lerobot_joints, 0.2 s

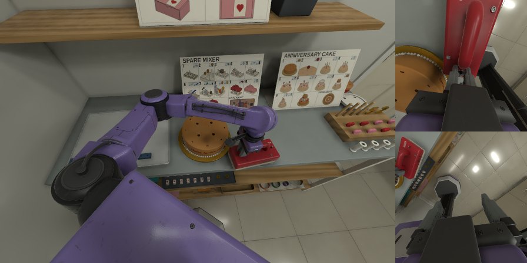R joints 161 74 58 118 9 -152 110, 341 -319 375, 0 0 -100, 0 -100 0, 94. L joints 77 24 98 103 -62 -117 70, 440 18 92, 1 0 -100, -73 -68 -1, 17. Torso joints 779. Base. Head 31 55. Camera 112 37 624, 49 29 -82, 52 -86 0
{"right_j1.pos": 161.4, "right_j2.pos": 73.8, "right_j3.pos": 58.4, "right_j4.pos": 117.8, "right_j5.pos": 8.5, "right_j6.pos": -152.4, "right_j7.pos": 110.2, "right_grip.pos": 100, "left_j1.pos": 77.2, "left_j2.pos": 24.1, "left_j3.pos": 97.6, "left_j4.pos": 103.4, "left_j5.pos": -62.2, "left_j6.pos": -116.6, "left_j7.pos": 70.1, "left_grip.pos": 18, "t1.pos": 779.5, "forward.pos": 0.0, "left.pos": 0.0, "turn_left.pos": 0.0, "pan.pos": 31.0, "tilt.pos": 55.1}

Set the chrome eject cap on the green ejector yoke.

{"right_j1.pos": 161.4, "right_j2.pos": 73.8, "right_j3.pos": 58.4, "right_j4.pos": 117.8, "right_j5.pos": 8.5, "right_j6.pos": -152.4, "right_j7.pos": 110.2, "right_grip.pos": 100, "left_j1.pos": 77.1, "left_j2.pos": 24.1, "left_j3.pos": 97.5, "left_j4.pos": 103.3, "left_j5.pos": -62.5, "left_j6.pos": -116.4, "left_j7.pos": 69.9, "left_grip.pos": 34, "t1.pos": 779.5, "forward.pos": 0.0, "left.pos": 0.0, "turn_left.pos": 0.0, "pan.pos": 30.9, "tilt.pos": 55.1}
